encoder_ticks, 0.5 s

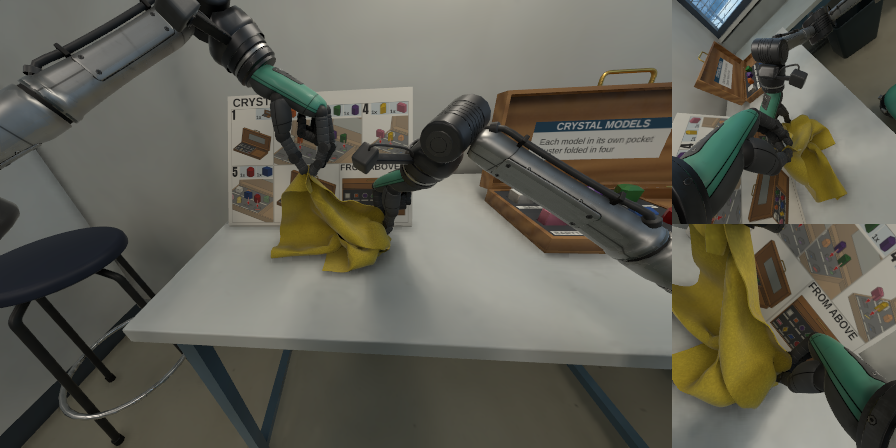R joints 103 27 -56 92 56 -85 32, 676 -41 31, 3 1 -100, 92 38 4, 0, tips 15 43 125, 27 48 125, 6 46 124, -10 42 56, -22 42 51. L joints 132 28 -73 61 118 -93 -43, 636 93 165, 0 2 -100, -7 100 2, 0, tips 16 -42 122, 23 -58 124, 6 -56 124, -10 -43 56, -22 -42 51. Torso joints 44. Base. Head 6 5. Camera 294 10 265, 85 10 -51, 9 -99 -5
3219,2357,1407,3097,2685,1083,2411,0,15,43,125,27,48,125,6,46,124,-10,42,56,-22,42,51,3551,2372,1220,2741,3393,984,1556,0,16,-42,122,23,-58,124,6,-56,124,-10,-43,56,-22,-42,51,44,0,0,2048,2117,2104

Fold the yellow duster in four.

3267,2332,1430,3063,2708,1041,2395,0,18,71,112,20,36,120,5,36,118,-10,43,56,-21,41,52,3550,2372,1220,2740,3393,985,1556,0,17,-53,118,22,-52,122,5,-51,122,-10,-43,55,-21,-41,51,44,0,0,2048,2117,2104
